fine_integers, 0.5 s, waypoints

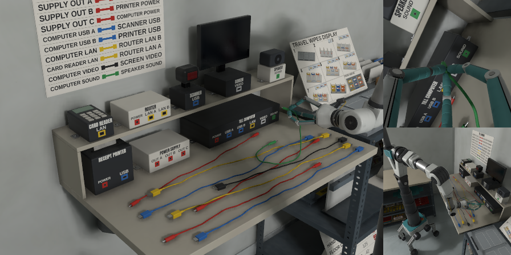R 365 -737 949, 82 -54 -21, -18 12 -98, 2, tips 0 -9 200, 6 3 200, -6 3 200. Base. Camera 107 860 1621, 35 -84 -42, -93 -38 -1
36488,-73652,94910,-9781,18235,-14639,236,0,-882,19958,591,329,19996,-630,338,19988,0,0,0

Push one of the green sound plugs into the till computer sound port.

36594,-77941,88210,-9795,18235,-14622,0,0,-434,19842,-93,-22,19765,150,-202,19633,5,7,0
